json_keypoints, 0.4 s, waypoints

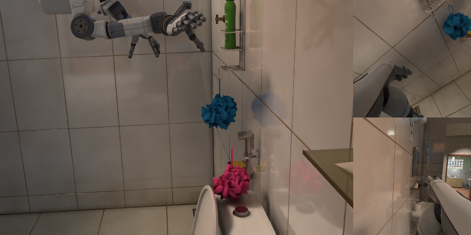R 472 -475 503, 66 -48 -58, -8 -80 59, 96, tips 16 -36 106, 21 130 107, 4 130 108, -13 131 105, -30 124 85. L 263 119 386, 0 0 -100, -100 0 0, 96, tips 15 12 123, 21 -106 124, 4 -106 125, -13 -107 122, -28 -104 102. Camera 338 -1730 627, 3 96 -28, 100 -4 -4
{"right": {"points": [392.7, -417.0, 571.9, 476.0, -428.5, 468.5, 467.1, -521.8, 536.9], "thumb": [15.5, -36.4, 106.1], "index": [21.1, 130.0, 106.8], "middle": [3.8, 130.1, 107.9], "ring": [-12.7, 131.1, 104.7], "little": [-30.5, 123.9, 84.9]}, "left": {"points": [262.7, 118.4, 505.5, 204.7, 118.5, 385.5, 320.7, 118.5, 385.5], "thumb": [15.0, 12.0, 123.1], "index": [21.1, -105.6, 124.2], "middle": [4.0, -106.2, 125.3], "ring": [-12.6, -106.9, 121.5], "little": [-28.2, -104.4, 102.2]}}

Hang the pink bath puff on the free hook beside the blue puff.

{"right": {"points": [392.6, -417.2, 472.3, 475.9, -428.7, 368.9, 467.0, -522.0, 437.2], "thumb": [15.5, -36.5, 106.0], "index": [21.1, 130.1, 106.7], "middle": [3.8, 130.2, 107.9], "ring": [-12.6, 131.1, 104.6], "little": [-30.9, 124.9, 83.3]}, "left": {"points": [262.5, 118.1, 406.1, 204.4, 118.2, 286.1, 320.4, 118.2, 286.1]}}
